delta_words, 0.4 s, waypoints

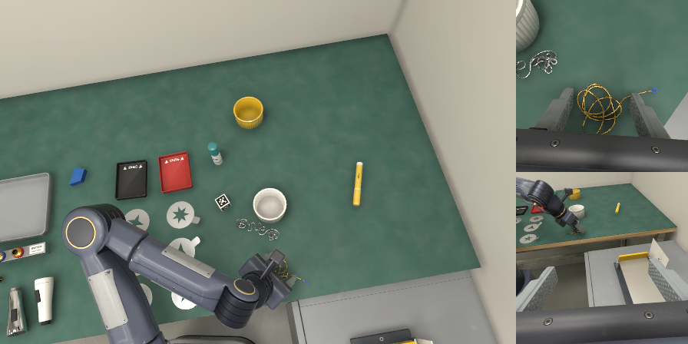R 143 636 -390, -3 36 93, 100 -4 4, 110. L 9 865 93, 38 85 37, 70 0 -72, 67. Camera 880, -5 93 37, 100 5 0

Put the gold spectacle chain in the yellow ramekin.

R up 1 tipaway 0 L down 3 near 1 tipaway 0 close 67
